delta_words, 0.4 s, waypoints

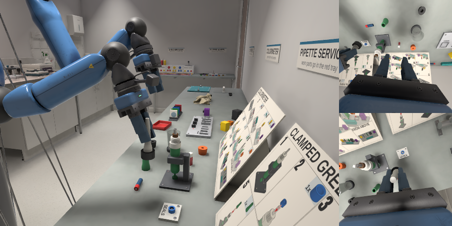R -60 225 557, 36 92 -15, -38 0 -92, 18. L -47 137 784, 31 93 -21, 50 3 86, 34. Base. Camera 414, 0 28 96, 100 0 0

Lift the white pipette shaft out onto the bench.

R left 41 down 78 near 41 tipnear 1 cw 12 close 18 L right 37 down 40 near 83 tipaway 5 cw 1 tipleft 9 B500500500
